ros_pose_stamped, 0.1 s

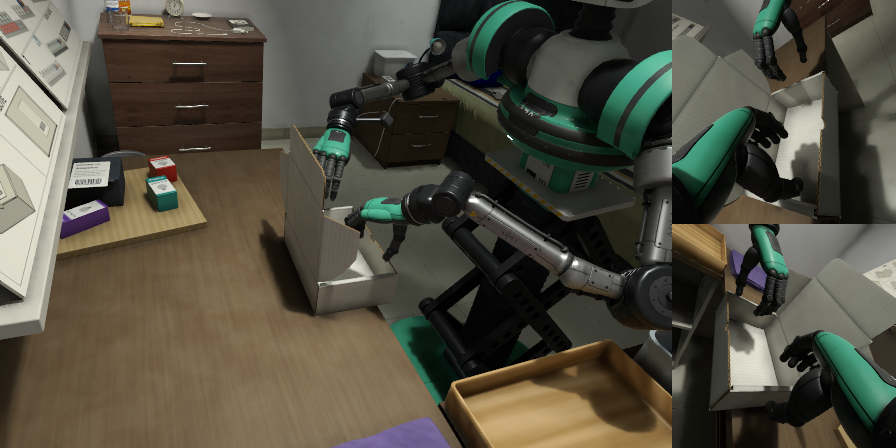R 463 -138 880, 17 26 -95, 47 83 31, 57, tips 15 11 124, 21 83 125, 4 83 125, -12 83 121, -28 86 109. L 447 53 869, 11 -10 -99, -47 87 -14, 57, tips 14 -10 124, 21 -83 125, 4 -83 125, -12 -83 121, -28 -85 109. Base. Camera 823 692 1402, -34 -75 -56, -93 34 11
right_pose: {position: {x: 0.4629, y: -0.1379, z: 0.8796}, orientation: {x: 0.254, y: 0.954, z: 0.150, w: 0.051}}
right_gripper: {position: 0.0572}
right_thumb: {thumb_x: 0.0147, thumb_y: 0.0109, thumb_z: 0.1239}
right_index: {index_x: 0.0213, index_y: 0.0832, index_z: 0.1250}
right_middle: {middle_x: 0.0044, middle_y: 0.0829, middle_z: 0.1248}
right_ring: {ring_x: -0.0121, ring_y: 0.0834, ring_z: 0.1213}
right_little: {little_x: -0.0277, little_y: 0.0857, little_z: 0.1094}
left_pose: {position: {x: 0.4466, y: 0.0528, z: 0.8691}, orientation: {x: -0.248, y: 0.966, z: -0.063, w: 0.043}}
left_gripper: {position: 0.0575}
left_thumb: {thumb_x: 0.0144, thumb_y: -0.0102, thumb_z: 0.1242}
left_index: {index_x: 0.0209, index_y: -0.0825, index_z: 0.1250}
left_middle: {middle_x: 0.0040, middle_y: -0.0827, middle_z: 0.1253}
left_ring: {ring_x: -0.0124, ring_y: -0.0831, ring_z: 0.1214}
left_little: {little_x: -0.0275, little_y: -0.0852, little_z: 0.1090}
base: {forward: 0.0000, left: 0.0000, turn_left: 0.000}

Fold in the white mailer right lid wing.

right_pose: {position: {x: 0.4772, y: -0.1880, z: 0.8857}, orientation: {x: 0.275, y: 0.928, z: 0.241, w: 0.079}}
right_gripper: {position: 0.0571}
right_thumb: {thumb_x: 0.0148, thumb_y: 0.0113, thumb_z: 0.1239}
right_middle: {middle_x: 0.0044, middle_y: 0.0830, middle_z: 0.1248}
right_ring: {ring_x: -0.0121, ring_y: 0.0835, ring_z: 0.1213}
left_pose: {position: {x: 0.4672, y: 0.0244, z: 0.8498}, orientation: {x: -0.221, y: 0.975, z: -0.003, w: 0.011}}
left_gripper: {position: 0.0580}
left_thumb: {thumb_x: 0.0145, thumb_y: -0.0103, thumb_z: 0.1243}
left_index: {index_x: 0.0209, index_y: -0.0824, index_z: 0.1250}
left_middle: {middle_x: 0.0040, middle_y: -0.0827, middle_z: 0.1252}
left_ring: {ring_x: -0.0124, ring_y: -0.0832, ring_z: 0.1214}
left_little: {little_x: -0.0284, little_y: -0.0852, little_z: 0.1090}
base: {forward: 0.0000, left: 0.0001, turn_left: 0.000}
